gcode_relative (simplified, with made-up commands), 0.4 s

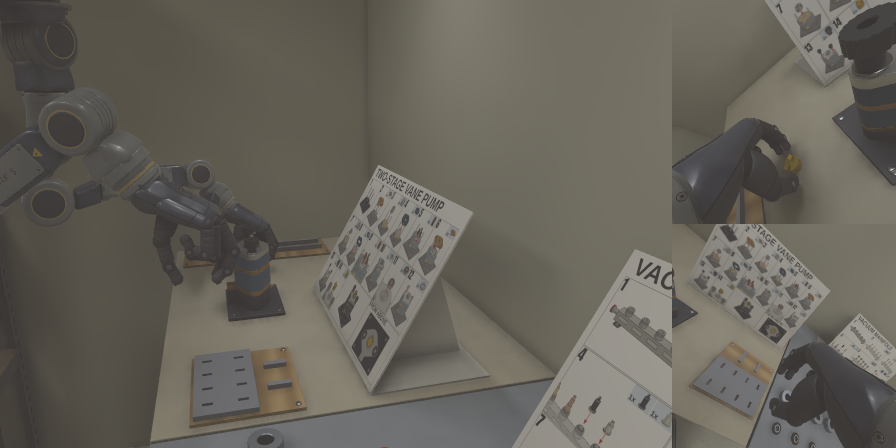R 346 -253 1052, 0 0 -100, 100 0 0, 36, tips 15 21 124, 23 72 125, 6 73 125, -10 40 66, -21 39 60. L 457 263 884, 1 0 -100, -100 -1 -1, 38, tips 15 -20 125, 24 -73 125, 6 -74 126, -10 -40 66, -21 -39 60. Base. Camera 379 -959 1308, 21 94 -27, 97 -22 -2

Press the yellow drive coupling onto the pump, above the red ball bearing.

T1 G91 G1 X0.0 Y0.0 Z0.0 A0.0 B0.0 C0.0 S36.5
T2 G91 G1 X-0.1 Y-0.2 Z-13.5 A-0.2 B0.0 C-0.1 S38.1
